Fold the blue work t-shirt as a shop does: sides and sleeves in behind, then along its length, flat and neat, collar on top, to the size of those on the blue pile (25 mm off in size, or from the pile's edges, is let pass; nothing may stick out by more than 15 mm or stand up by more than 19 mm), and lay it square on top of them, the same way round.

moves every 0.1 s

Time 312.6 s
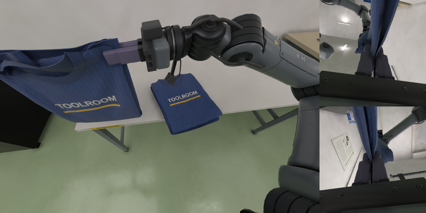C557 R471534306402509485515500401008e611552300 L422534298599509515485500599010e379549214 E477557

R522499502500499500500 L521499500e494528503
R522499502500499500500 L521499500500499499500e496528502
R523499502500498500500 L523499500500498499500
R524499502 L524499500
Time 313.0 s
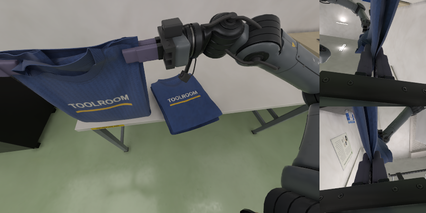C557 R482534307402509483517500401008e618555296 L432534298598509517483500599010e378561216 E477557

R525500503500498500500 L525500500500498500500
R526500503 L526499500
R527500503500498500500 L526499500499498499500
R527500502 L527499500
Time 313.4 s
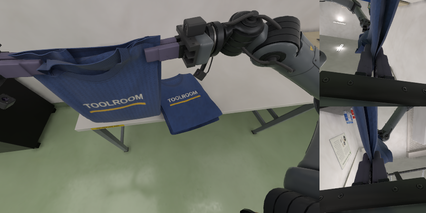C557 R493534308402509481519500402008e626558290 L444534298598508519480500598010e378570218 E477557

R528500502500498500500 L529500499500499500500
R529500502 L529500499500498500500
R529499502499498500500 L529500499500498500500
R529500502499498500500 L529500498500498500500
